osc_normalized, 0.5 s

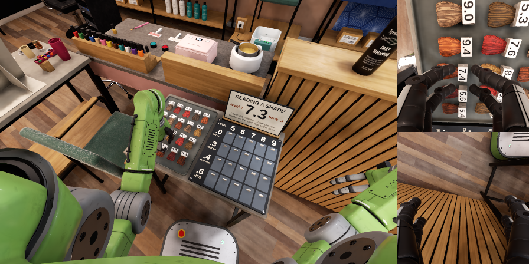R 357 -504 75, 0 0 -100, 0 100 0, 126, tips 18 -74 147, 18 74 147, -18 74 147, -18 -74 147. L 436 227 43, 0 0 -100, 97 -23 0, 23, tips 18 20 147, 18 -19 147, -18 -19 147, -18 19 147. Base. Head 10 56. Camera 102 12 684, 54 10 -83, 18 -98 0

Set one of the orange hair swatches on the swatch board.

[0.000, 0.000, 0.000, 0.000, 0.000, 0.000, -1.00, 0.000, 0.000, 0.000, 0.000, 0.000, 0.000, 0.000, 0.000, 0.000, 0.000, 0.000, 0.000, -0.007, -0.003, -0.105, 0.001, 0.003, -0.015, 0.63, 0.000, 0.000, 0.000, 0.000, 0.000, 0.000, 0.000, 0.000, 0.000, 0.000, 0.000, 0.000, 0.000, 0.000, 0.000, 0.000, 0.000]
